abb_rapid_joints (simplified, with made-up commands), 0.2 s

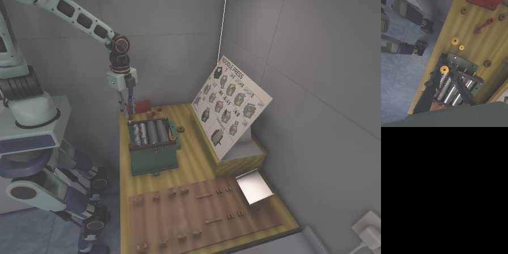R joints 72 23 80 130 -31 50 -102, 367 -13 205, 0 0 -100, 77 64 0, 23. Torso joints 388. Base. Camera 403 -780 700, 24 75 -62, 96 -28 4
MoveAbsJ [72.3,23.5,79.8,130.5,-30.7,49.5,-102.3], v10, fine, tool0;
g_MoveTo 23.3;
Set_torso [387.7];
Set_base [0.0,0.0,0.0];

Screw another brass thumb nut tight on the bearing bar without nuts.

MoveAbsJ [72.4,24.8,79.3,131.1,-33.0,49.1,-105.7], v50, fine, tool0;
g_MoveTo 11.7;
Set_base [0.0,-0.1,0.0];
